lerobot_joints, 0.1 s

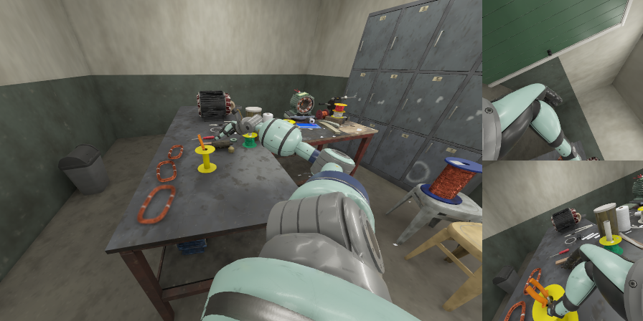R joints -35 72 50 91 -119 40 -97, 512 -703 206, 78 27 -56, 33 -94 1, 51, tips 15 1 124, 15 92 125, 6 44 74, -10 40 66. L joints 12 15 -13 146 22 -56 107, 469 66 294, 37 -91 17, -93 -36 10, 96, tips 15 12 123, 21 -106 124, 4 -106 125, -13 -107 122. Torso joints 292. Camera 86 -81 501, 38 -77 -51, -90 -44 1
{"right_j1.pos": -35.1, "right_j2.pos": 72.2, "right_j3.pos": 49.8, "right_j4.pos": 91.2, "right_j5.pos": -118.9, "right_j6.pos": 40.2, "right_j7.pos": -96.8, "right_grip.pos": 53, "right_thumb_x.pos": 15.3, "right_thumb_y.pos": 1.5, "right_thumb_z.pos": 124.4, "right_index_x.pos": 15.3, "right_index_y.pos": 91.7, "right_index_z.pos": 125.1, "right_middle_x.pos": 6.3, "right_middle_y.pos": 43.6, "right_middle_z.pos": 74.2, "right_ring_x.pos": -9.8, "right_ring_y.pos": 40.2, "right_ring_z.pos": 65.8, "left_j1.pos": 12.3, "left_j2.pos": 14.8, "left_j3.pos": -13.1, "left_j4.pos": 145.6, "left_j5.pos": 22.4, "left_j6.pos": -55.5, "left_j7.pos": 106.9, "left_grip.pos": 100, "left_thumb_x.pos": 15.0, "left_thumb_y.pos": 12.0, "left_thumb_z.pos": 123.1, "left_index_x.pos": 21.1, "left_index_y.pos": -105.6, "left_index_z.pos": 124.2, "left_middle_x.pos": 4.0, "left_middle_y.pos": -106.2, "left_middle_z.pos": 125.3, "left_ring_x.pos": -12.6, "left_ring_y.pos": -106.9, "left_ring_z.pos": 121.5, "t1.pos": 291.7}

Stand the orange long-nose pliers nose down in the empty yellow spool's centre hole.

{"right_j1.pos": -35.1, "right_j2.pos": 72.0, "right_j3.pos": 50.2, "right_j4.pos": 91.2, "right_j5.pos": -118.6, "right_j6.pos": 40.5, "right_j7.pos": -97.3, "right_grip.pos": 53, "right_thumb_x.pos": 15.1, "right_thumb_y.pos": 1.5, "right_thumb_z.pos": 124.5, "right_index_x.pos": 15.4, "right_index_y.pos": 91.9, "right_index_z.pos": 125.1, "right_middle_x.pos": 6.3, "right_middle_y.pos": 43.6, "right_middle_z.pos": 74.3, "right_ring_x.pos": -9.8, "right_ring_y.pos": 40.2, "right_ring_z.pos": 65.9, "left_j1.pos": 12.3, "left_j2.pos": 14.7, "left_j3.pos": -13.2, "left_j4.pos": 145.6, "left_j5.pos": 22.3, "left_j6.pos": -55.6, "left_j7.pos": 106.9, "left_grip.pos": 100, "left_thumb_x.pos": 15.0, "left_thumb_y.pos": 11.9, "left_thumb_z.pos": 123.1, "left_index_x.pos": 21.1, "left_index_y.pos": -105.6, "left_index_z.pos": 124.2, "left_middle_x.pos": 4.0, "left_middle_y.pos": -106.2, "left_middle_z.pos": 125.3, "left_ring_x.pos": -12.6, "left_ring_y.pos": -106.9, "left_ring_z.pos": 121.5, "t1.pos": 291.7}
